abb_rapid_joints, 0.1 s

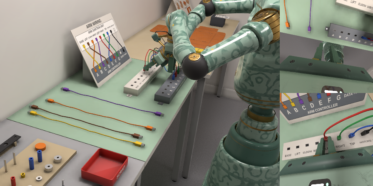R joints 90 1 -120 79 56 -73 -53, 590 17 71, 71 1 -71, 1 -100 0, 11. L joints 62 48 -54 122 128 -140 -62, 407 220 180, -1 0 -100, 0 -100 0, 23. Torso joints 324. Base. Camera 68 1526 729, 30 -84 -45, -92 -38 7
T_ROB_R: MoveAbsJ [90.0,1.3,-119.9,79.5,56.0,-73.2,-52.7], vmax, fine, tool0;
T_ROB_R: g_MoveTo 10.9;
T_ROB_L: MoveAbsJ [62.1,47.5,-54.3,121.6,127.9,-139.5,-61.9], vmax, fine, tool0;
T_ROB_L: g_MoveTo 22.8;
Set_torso [324.4];
Set_base [0.0,0.0,0.0];

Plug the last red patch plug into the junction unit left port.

T_ROB_R: MoveAbsJ [89.2,1.1,-120.2,78.8,55.3,-72.8,-52.6], vmax, fine, tool0;
T_ROB_R: g_MoveTo 0.0;
T_ROB_L: MoveAbsJ [62.1,47.5,-54.2,121.5,127.9,-139.5,-62.0], vmax, fine, tool0;
